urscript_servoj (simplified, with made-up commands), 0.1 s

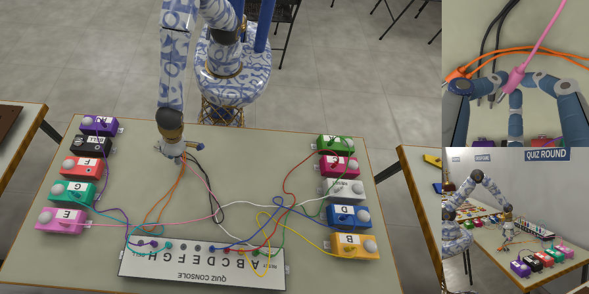R joints 24 36 8 111 -16 34 31, 472 -146 61, -1 -7 -100, 82 -58 3, 16, tips 0 -18 146, 13 8 144, -13 8 145. Torso joints 526. Base. Camera 857 23 844, -49 -1 -87, -7 100 3
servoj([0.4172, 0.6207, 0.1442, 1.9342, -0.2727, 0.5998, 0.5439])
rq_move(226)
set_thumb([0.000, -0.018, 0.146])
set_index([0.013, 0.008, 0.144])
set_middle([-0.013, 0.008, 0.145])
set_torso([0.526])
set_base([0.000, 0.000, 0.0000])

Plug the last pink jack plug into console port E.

servoj([0.3979, 0.5291, 0.1672, 1.9084, -0.2554, 0.6558, 0.6532])
rq_move(252)
set_thumb([0.000, 0.000, 0.138])
set_index([0.000, -0.003, 0.136])
set_middle([0.002, -0.004, 0.135])
